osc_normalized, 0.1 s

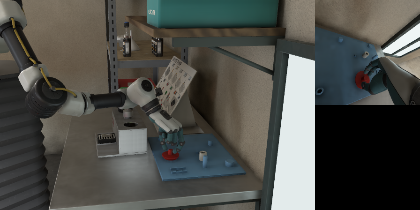R 370 -564 45, 0 0 -100, 31 -95 0, 23, tips 15 28 124, 24 66 126, 6 67 125, -10 40 66, -22 39 59. Base. Camera -421 -1267 517, 69 67 -29, 70 -72 0

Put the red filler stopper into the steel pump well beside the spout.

[-0.002, 0.003, -0.008, 0.000, 0.000, 0.000, 0.67, 0.000, 0.018, 0.000, 0.000, -0.017, 0.000, 0.000, -0.017, 0.000, 0.000, 0.000, 0.000, 0.000, 0.000, 0.000, 0.000, 0.000, 0.000]
